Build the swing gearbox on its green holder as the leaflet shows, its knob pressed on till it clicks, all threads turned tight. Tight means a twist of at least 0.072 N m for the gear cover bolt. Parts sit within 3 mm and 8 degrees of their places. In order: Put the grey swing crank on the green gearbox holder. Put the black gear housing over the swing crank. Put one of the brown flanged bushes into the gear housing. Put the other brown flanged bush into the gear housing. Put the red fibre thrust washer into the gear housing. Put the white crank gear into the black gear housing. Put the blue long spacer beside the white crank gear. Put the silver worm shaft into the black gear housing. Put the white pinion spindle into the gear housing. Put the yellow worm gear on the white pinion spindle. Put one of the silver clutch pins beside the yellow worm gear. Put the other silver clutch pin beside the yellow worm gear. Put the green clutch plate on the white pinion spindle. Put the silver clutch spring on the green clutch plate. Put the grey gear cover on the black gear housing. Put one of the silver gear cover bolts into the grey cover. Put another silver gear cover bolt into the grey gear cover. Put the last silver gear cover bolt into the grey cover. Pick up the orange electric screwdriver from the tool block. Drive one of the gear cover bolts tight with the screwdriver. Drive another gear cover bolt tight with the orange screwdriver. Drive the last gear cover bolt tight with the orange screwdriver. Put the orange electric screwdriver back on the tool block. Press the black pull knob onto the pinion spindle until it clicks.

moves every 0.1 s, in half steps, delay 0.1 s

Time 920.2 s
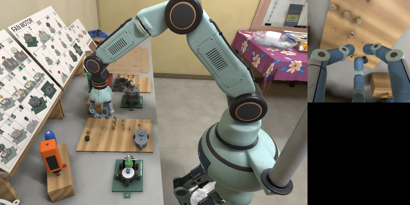C537 R452644415501600500500500400018t500483646i515509647m485509647e520531399

R496576509501488502500
R502562499
R501542497501498502500
R499520498
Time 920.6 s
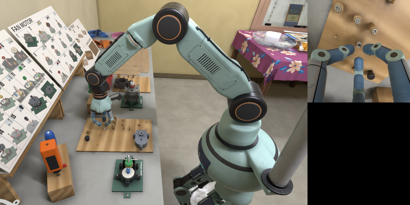C537 R451658416500600500505500400018t500483646i515509647m485509647e514538400

hold
hold
hold
R502512499
R502522499
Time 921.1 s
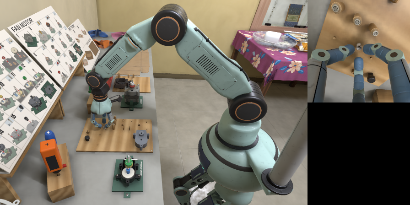C537 R451659416500600500505500400018t500483646i515509647m485509647e514539400

R502520499
R500516500
hold
R500502500
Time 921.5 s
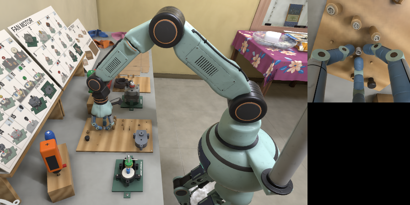C537 R452663416500600500505500400018t500483646i515509647m485509647e513541401

hold
hold
Rt500505500i495497500m505497500
hold
hold
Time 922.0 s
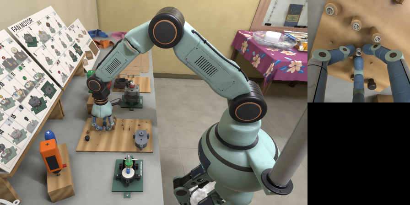C537 R452663416500600500505500400011t500487646i512507647m488507647e512541401

hold
Rt500502500i498499499m502499499
Ri497499498m503498498
Rt500503500i496498498m504498498
Rt500503499i496498497m505498497
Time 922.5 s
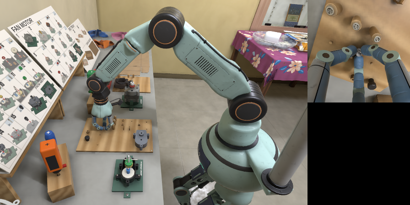C537 R452663416500600500505500400009t500488647i511506647m489506647e513541401

Rt500504499
Rt500504498i495498497
hold
hold
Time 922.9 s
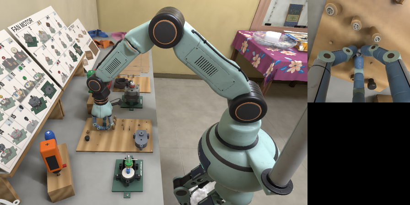C537 R452663416500600500505500400008t500489647i511506646m490506646e513541401

R500476500
R500450500
R500422500
R501406497
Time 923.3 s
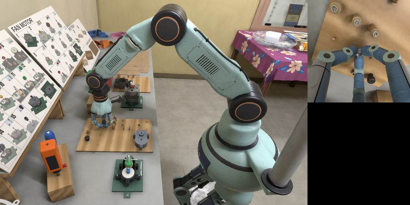C537 R452656416500600500505500400008t500489647i510507646m489507646e517535400

R509404483
R520414466
R536448441499502498500
R549480420
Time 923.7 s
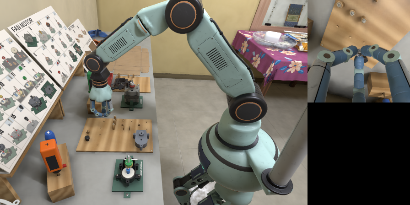C537 R454638412499600500505500400008t500489647i510507646m489507646e524527397

R553496411
R555498410
R557500409
R556500411
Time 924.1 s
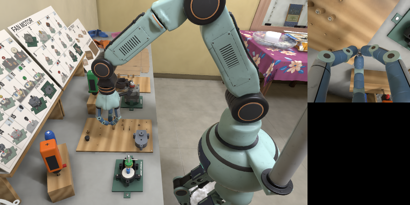C537 R466635393500600500504500400008t500489647i510507646m489507646e533519389

R554500412
R555500410
R552500413
R548500423499502498500
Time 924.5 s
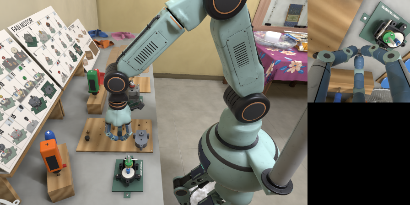C537 R478635373500600500504500400008t500489647i510507646m489507646e541514382

R536504441
R522508465
R509504483
hold
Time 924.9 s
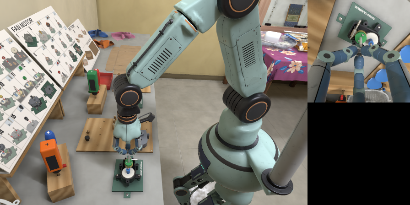C537 R487636360500600501503501400008t500489647i510507646m489507646e545512378

hold
hold
R500514504
R500528509
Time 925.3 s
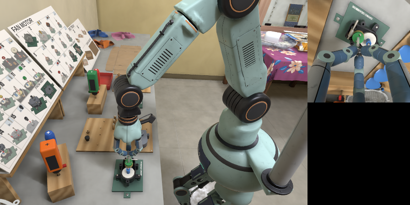C537 R487636360500600500503500400008t500489647i510507646m489507646e544512377

R501534506
R501534502
R500534500
R500534500
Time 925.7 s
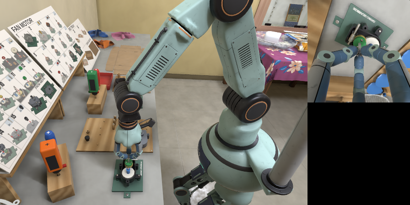C537 R487643361501600500503500400008t500489647i510507646m489507646e541515377

R500526500
R500518500
hold
R500502500
